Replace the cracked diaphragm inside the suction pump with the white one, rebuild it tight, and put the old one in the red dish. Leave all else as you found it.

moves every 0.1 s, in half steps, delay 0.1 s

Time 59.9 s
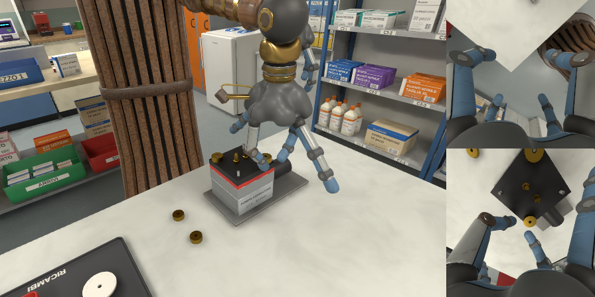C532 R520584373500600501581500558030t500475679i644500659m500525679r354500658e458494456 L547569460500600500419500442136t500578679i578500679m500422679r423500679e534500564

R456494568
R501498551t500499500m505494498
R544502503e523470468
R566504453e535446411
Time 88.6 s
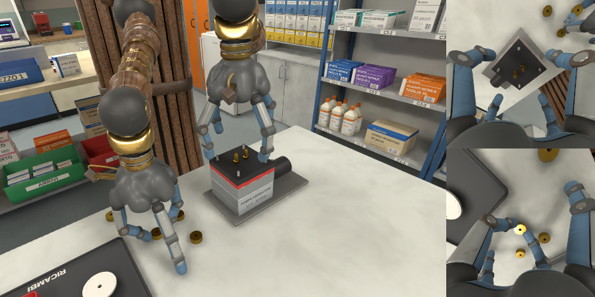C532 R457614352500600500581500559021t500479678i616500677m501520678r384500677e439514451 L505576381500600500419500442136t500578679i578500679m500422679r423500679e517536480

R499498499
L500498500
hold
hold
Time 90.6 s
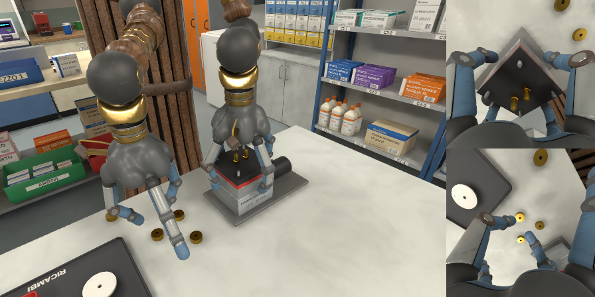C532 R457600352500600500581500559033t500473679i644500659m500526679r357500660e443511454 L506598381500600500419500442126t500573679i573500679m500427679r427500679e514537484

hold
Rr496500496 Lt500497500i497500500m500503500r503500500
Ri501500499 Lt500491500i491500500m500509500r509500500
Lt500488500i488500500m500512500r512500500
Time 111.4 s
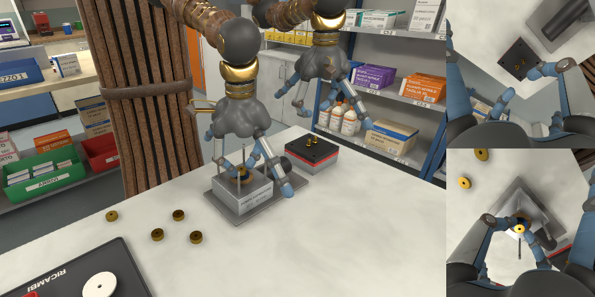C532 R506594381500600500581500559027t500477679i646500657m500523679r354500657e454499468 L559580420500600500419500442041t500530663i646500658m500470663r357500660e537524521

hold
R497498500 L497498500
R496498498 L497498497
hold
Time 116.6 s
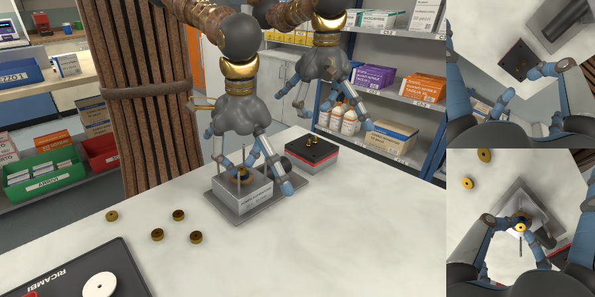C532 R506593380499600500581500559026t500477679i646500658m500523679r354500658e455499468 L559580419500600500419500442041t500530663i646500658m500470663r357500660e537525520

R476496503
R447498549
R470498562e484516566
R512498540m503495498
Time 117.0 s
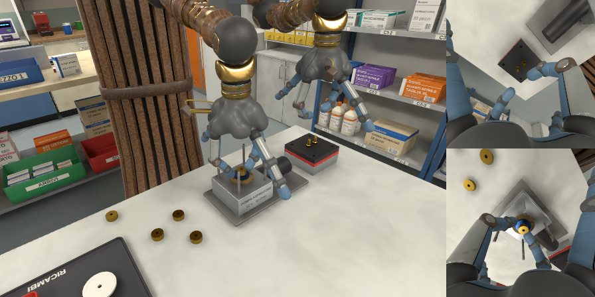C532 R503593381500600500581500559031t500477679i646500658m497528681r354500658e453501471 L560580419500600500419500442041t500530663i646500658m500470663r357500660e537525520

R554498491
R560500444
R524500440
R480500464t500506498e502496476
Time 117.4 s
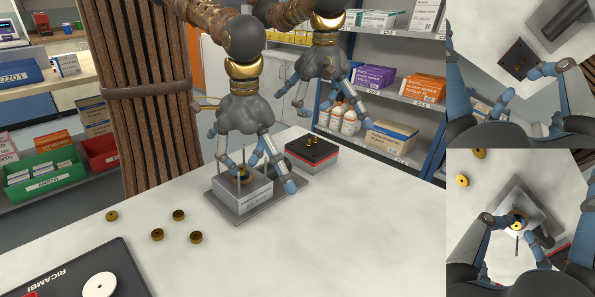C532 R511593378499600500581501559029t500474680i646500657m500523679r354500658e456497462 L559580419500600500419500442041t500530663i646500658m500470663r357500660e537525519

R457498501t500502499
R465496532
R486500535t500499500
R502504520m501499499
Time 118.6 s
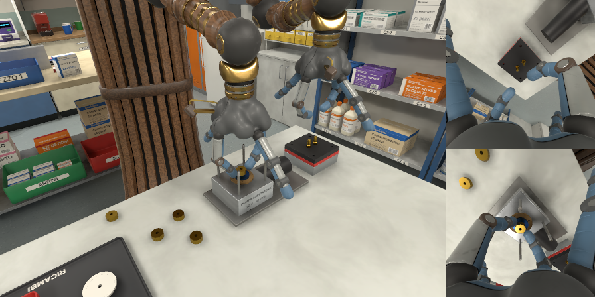C532 R506594381500600500581500559027t500476679i646500657m500523678r354500658e454499468 L559580419500600500419500442041t500530663i646500658m500470663r357500660e537525520

hold
hold
hold
Rt500503500m500498500
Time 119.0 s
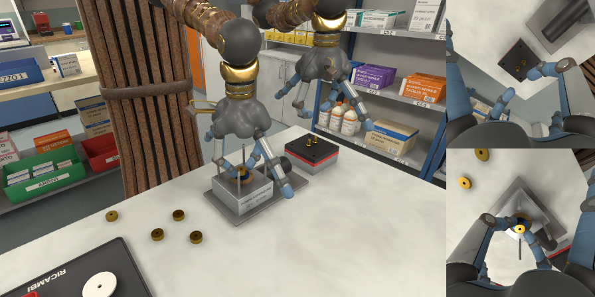C532 R506594381500600500581500559027t500476679i646500657m500523678r354500658e454499468 L559580419500600500419500442041t500530663i646500658m500470663r357500660e537525520

Rt500505500m500496500
hold
Rt500505500m500496500
Rt500499500m500496500
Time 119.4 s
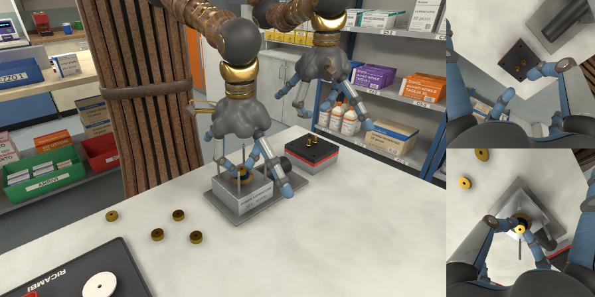C532 R506594381500600500581500559020t500480679i646500657m500520679r354500658e454499468 L559580419500600500419500442041t500530663i646500658m500470663r357500660e537525520

Rm500495500
Rt500505497i499500501m500495497r501500501
Rt500510495i494500505m500491494r507500506
R499498501500498500500t500514494i493500506m500488492
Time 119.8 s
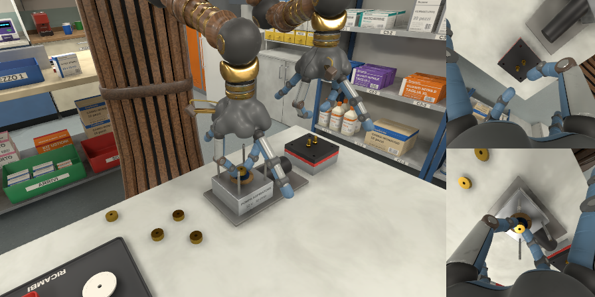C532 R506594381500600500581500559017t500480679i646500658m500517679r355500658e454499468 L559580419500600500419500442041t500530663i646500658m500470663r357500660e537525520

R499496501500484500500t500512495i492500506r508500506
R497494503500470500500t500511495i492500506r508500506
R497494503499464499500i492500506m500487493r508500506e497504497
R499494501499466499500i492500505r508500505
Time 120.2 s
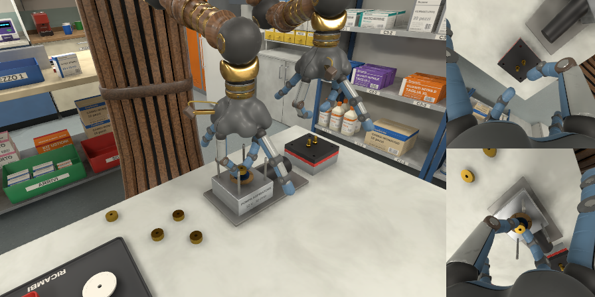C532 R506594381500600500569500573016t500482679i635500667m500518678r366500667e453501469 L559580419500600500419500442041t500530663i646500658m500470663r357500660e537525520

R500494503500480500500i492500505r508500505
R497494503i492500505r508500505
R499490501i492500505r508500505
R500486503i491500505r509500505
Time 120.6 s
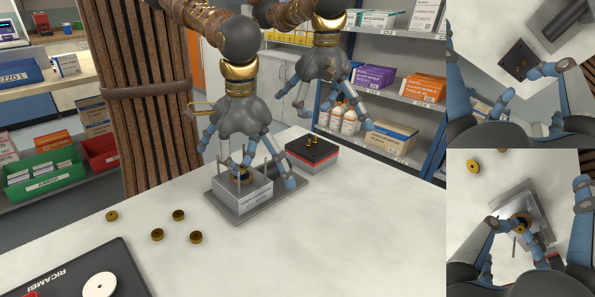C532 R506593381500600500562500579016t500482679i625500673m500518678r376500673e453501469 L559580419500600500419500442041t500530663i646500658m500470663r357500660e537525520

R498480504
R497472503
R497456500i497500501r503500501
R497442500
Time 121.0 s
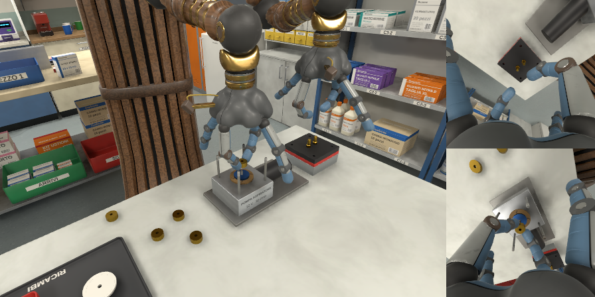C532 R506587381500600500562500579016t500482679i618500676m500518678r382500676e454500470 L559580419500600500419500442041t500530663i646500658m500470663r357500660e537525520

R496436501i497500501r502500501e518478508
R493440498e518476505
R481460485500504500500e512486495
R462482470500508500500e504498483 L494498500
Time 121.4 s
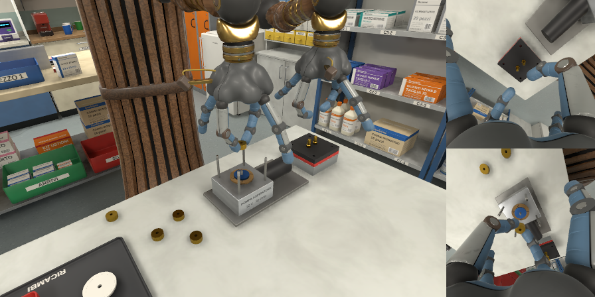C532 R505575379500600499563500578016t500482679i616500677m500518678r384500677e457496472 L559580419500600500419500442041t500530663i646500658m500470663r357500660e537525520

R442494455500510500500e500504470 L483498491
R432498443500510500500e496506463 L468498480
R425508439500510500500e495510456 L452498468
R426520440500510500500e491512454 L438498459
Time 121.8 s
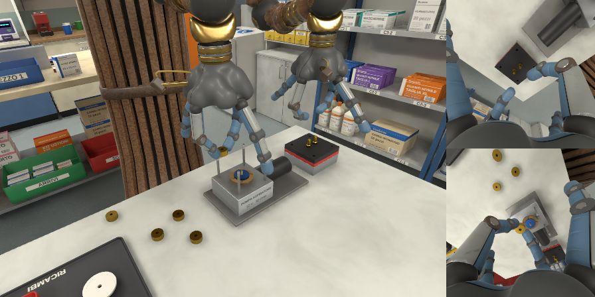C532 R493575369500600500568500574016t500482679i616500677m500518678r384500677e456497468 L555580416500600500419500441041t500530663i646500658m500470663r357500660e536526518

R433538445500512500500e486516453 L427498450
R441554451500512500500e481518452 L420498446
R444562454500510500500e479520454 L416500444
R444564457499510501500e476520454 L416498444
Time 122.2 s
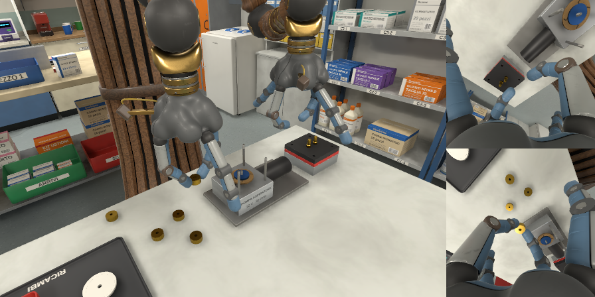C532 R480584357500600501574500567016t500482679i616500677m500518678r384500677e453501458 L539580404500600500419500441041t500530663i646500658m500470663r357500660e532530508

R447566457497510500500e476520454 L419498444
R448566458499510499500e474518451 L419498444
R452568463499510499500e474516451 L417500446
R459568470499510499500e474514454 L417498446e446518438
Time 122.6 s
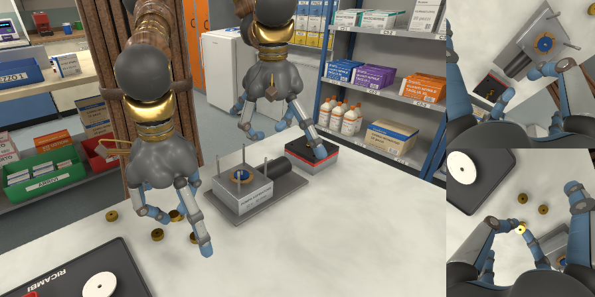C532 R468599347500600501579500562016t500482679i616500677m500518678r384500677e448505448 L522580392500600501419501441041t500530663i646500658m500470663r357500660e524534494

R472562482e477512464 L430500453
R486550491 L443500465
R496532498 L461498476
R497518503 L475498485
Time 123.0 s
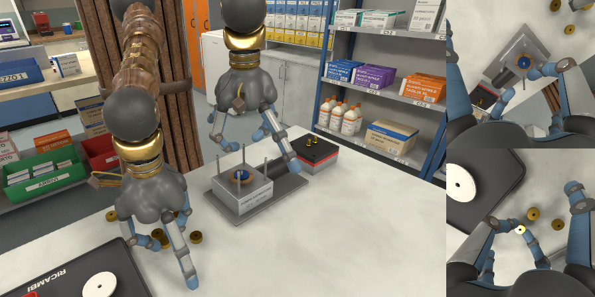C532 R464613343500600501581500559016t500482679i616500677m500518678r384500677e443508440 L508580382500600501419501441041t500530663i646500657m500470663r357500660e515537483

R498508504
L494498500499500501500
hold
R497498500500502500500
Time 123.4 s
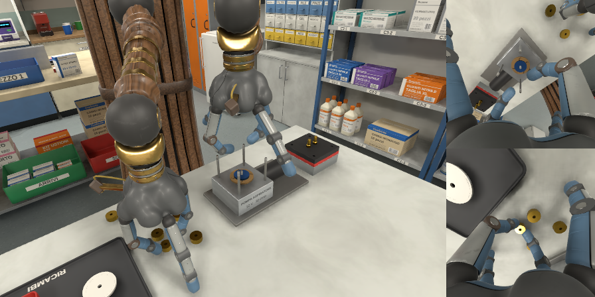C532 R464614344500600500581500559016t500482679i616500677m500518678r384500677e442509440 L506580380500600500419500441041t500530663i646500657m500470663r357500660e515537480

hold
hold
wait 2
R499500501 L498498504
L500498506
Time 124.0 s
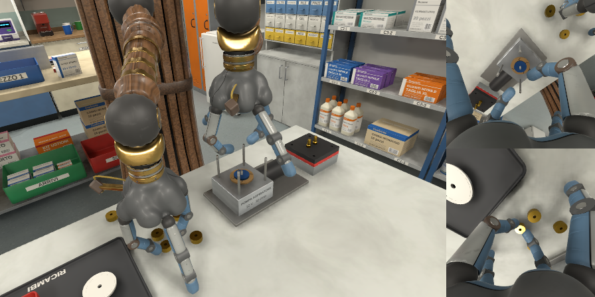C532 R464614343500600500581500558016t500483679i616500677m500518678r384500677e442509439 L506580380500600500419500442041t500530663i646500657m500470663r357500660e514537481

hold
hold
hold
R497498500t500505497m501493496 L497506503
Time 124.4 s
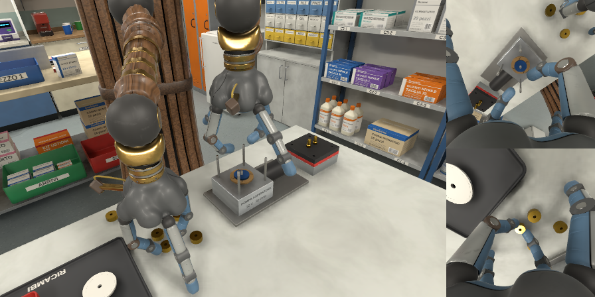C532 R464614343500600500581500558016t500483679i616500677m500518678r384500677e442509439 L506580381500600500419500442041t500530663i646500657m500470663r357500660e514537481

Rt500499500m500499500 L497518503
R499496501m500501500 L499532501
Rt500498500m500501500 L499542501
R497496503t500498499m500502499 L497552503
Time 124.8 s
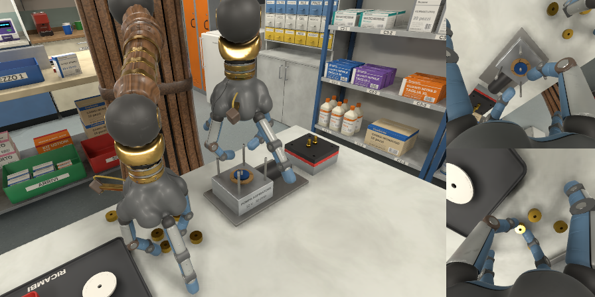C532 R464614343500600500581500558019t500481679i616500677m500520679r384500677e442509439 L506586380500600500419500442041t500530663i646500657m500470663r357500660e513537482

R497492503t500498500m500502500 L497558503
R499480501t500492500i513500494m500508500r488500493 L499552501e497502506
R499464501t500487500i520500489m500513500r483500491 L499540501e501500504
R499452501t500483500i519500488m500518500r483500490 L498526504e501500501
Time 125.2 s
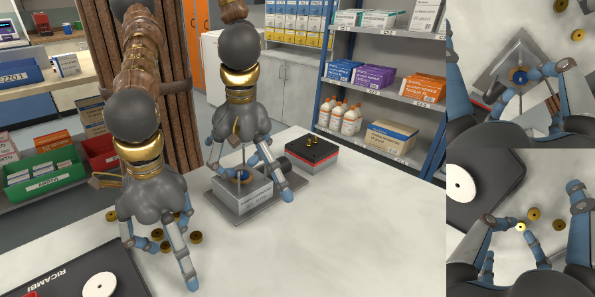C532 R464610343500600500581500558034t500473679i627500672m500527678r375500672e443508441 L506599380500600500419500442041t500530663i646500657m500470663r357500660e511538484

R497446503t500484500i514500490m500517500r484500489 L498514504
R497454503i512500491r487500490
R499470501i509500493r489500492e511488498
R497486500r494500495e507488493
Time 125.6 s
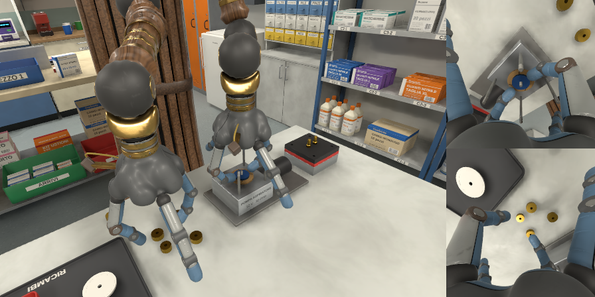C532 R464601343500600500581500558065t500457679i643500661m500542678r359500661e445507444 L506601381500600500419500442041t500530663i646500657m500470663r357500660e511538484

hold
Ri503500497r499500499
hold
Rr497500497 Lt500497500m500503500r497500497
Lt500492500m500509500
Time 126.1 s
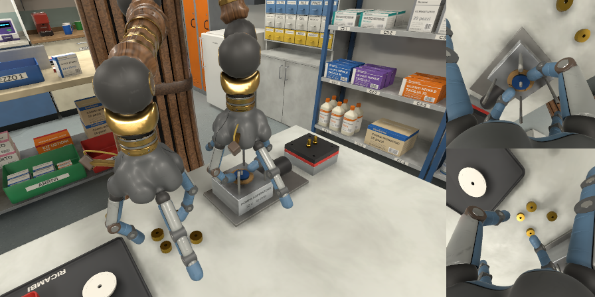C532 R464600343500600500581500558067t500457679i643500661m500543678r356500660e446506443 L506601380500600500419500442041t500530663i646500657m500470663r357500660e511538484

Lt500499500m500502499
Ri504500496 Lt500497498i497500503m500505497r498500499
Li494500505m500505496r501500501
L499496501t500497499i492500506r503500503
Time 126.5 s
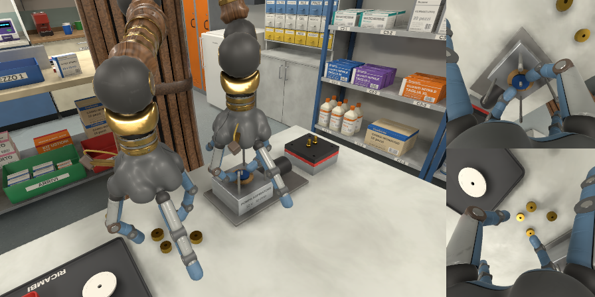C532 R464600343500600500581500558067t500457679i643500660m500543678r357500660e446506443 L506600380500600500419500442033t500527662i645500658m500474662r358500661e511538484

Ri503500497 L497492503i492500506r505500504
L497490503t500497498i493500505r505500504
L497486503t500496498i493500505m500505498r506500504
Ri503500497 L497480503t500495497i492500505m500506497r507500505
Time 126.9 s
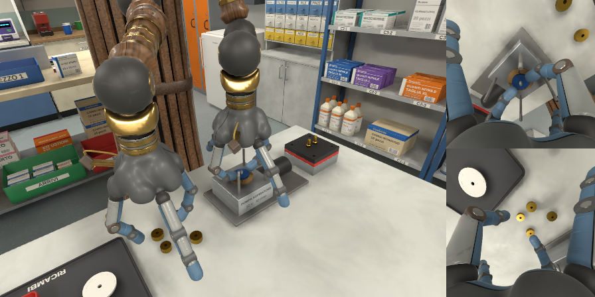C532 R464600343500600500581500558067t500457679i642500661m500543678r357500660e446506443 L506599380500600500419500442031t500526663i636500665m500475662r362500664e511538484

L497474503i492500505m500507496r508500506
L497462503t500495497i492500505m500508496r508500505
Ri503500497 L500448503i492500504e512498489
L504442507i492500504r503500502e516496491
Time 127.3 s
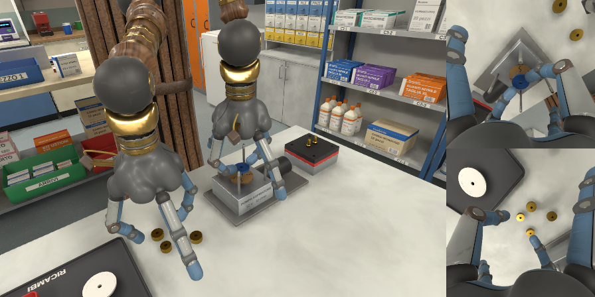C532 R464600343500600500581500558067t500457679i641500662m500543678r357500660e446506443 L506592380500600500419500442031t500526662i626500672m500475662r372500671e512538483

R500496503i503500497 L514446515i493500504r505500503e523494498
R511490512i503500497 L536462530e553486516
R522482524i503500497 L559480546i496500502m500508495r502500501e564482537
R534468534i503500497 L574492557r501500500e553484552
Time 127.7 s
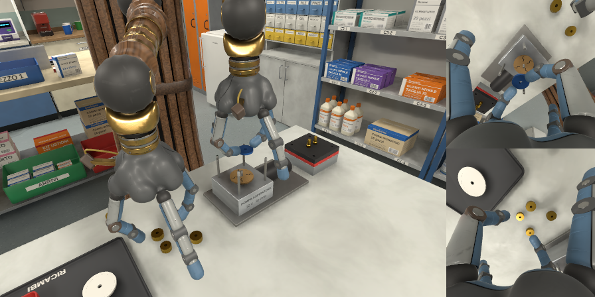C532 R465600344500600500581500558067t500457679i639500664m500543678r357500660e446505444 L510583383500600500419500442031t500526663i618500676m500475663r377500674e517537485

R542452540 L577500563e541484557
R546440544i505500496 L574506565r502500501e537484561
R549434547i506500495 L569512567r504500502e537480564
R550434549 L565516568e534478567
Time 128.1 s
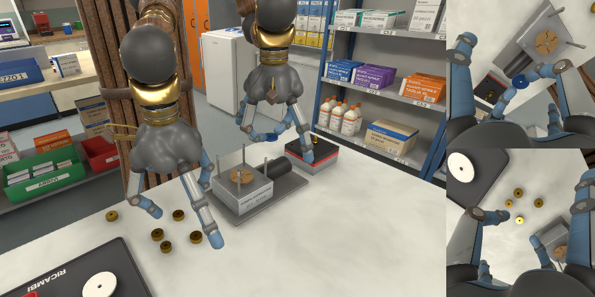C532 R475589353500600500581500558067t500457679i638500664m500543678r357500660e452502456 L529583398500600500419500442031t500526663i616500677m500475663r378500675e529532503

R553434549i505500496 L562522571e528476569
R557446553i505500496 L562524571e524476568
R564462558i505500496 L562524571r502500500e521474567
R568480562i503500497 L559524570e517474563
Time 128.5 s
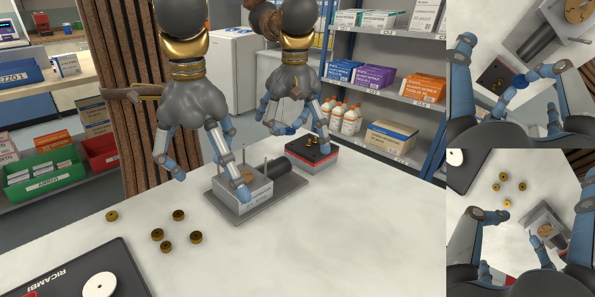C532 R486577363500600500581500558067t500457679i643500661m500543678r357500660e456497463 L541588411500600500419500442031t500526663i616500677m500475663r381500676e534528515

R570492564 L555526566r502500501e512474557
R560496556 L543536550e507482540
R546498544 L527546532e502492523
R531500531 L511546517e497500508
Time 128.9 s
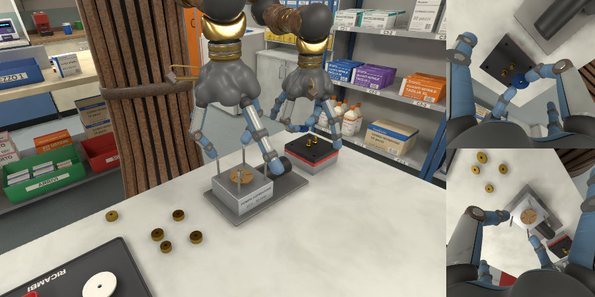C532 R501574376500600500581500558067t500457679i645500658m500543678r357500660e458494471 L553595425500600500419500442031t500526663i616500677m500475663r383500677e536522527

R520498519 L500538506e494502500
R509498510 L497526500
L497516500
hold
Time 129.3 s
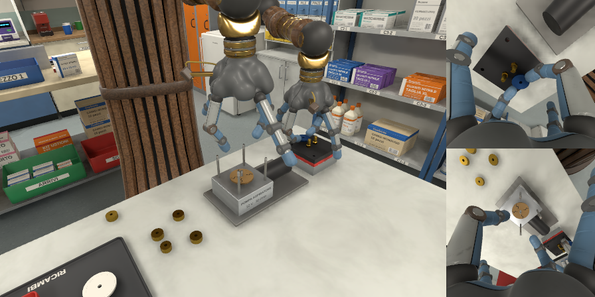C532 R506575380500600500581500558067t500457679i646500658m500543678r357500660e459493473 L555604426500600500419500442031t500526663i616500677m500475663r384500677e535523528

L497500503
hold
hold
R496508501 Lt500496498m500506496
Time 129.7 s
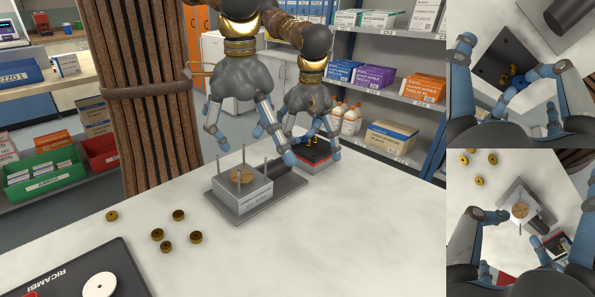C532 R506575381500600500581500558067t500457679i646500658m500543678r357500660e459493473 L555605426500600500419500442031t500526663i616500677m500475663r384500677e535523528

R496522501 Lt500499500m500502499
R496538501 Lt500501500m500499500
R496552501 Lt500502500m500498500
R496566501e488518481 Lt500503500m500497500
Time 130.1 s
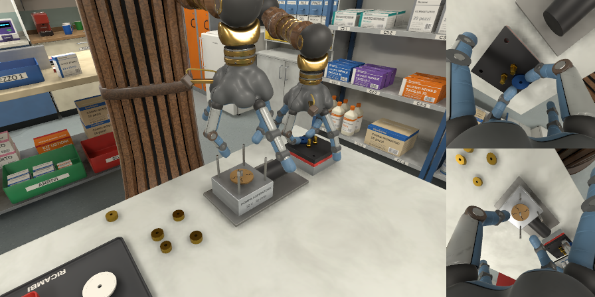C532 R506581380500600500581500558067t500457679i646500658m500543678r357500660e457496471 L555605426500600500419500442032t500526663i616500677m500475663r384500677e535523528

R496572501e490516480 Lt500504500i513500494m500495500r488500493
R497562503 Li517500491r483500491
R497548503 Li517500490r483500490
R499530501 Li516500489r484500489
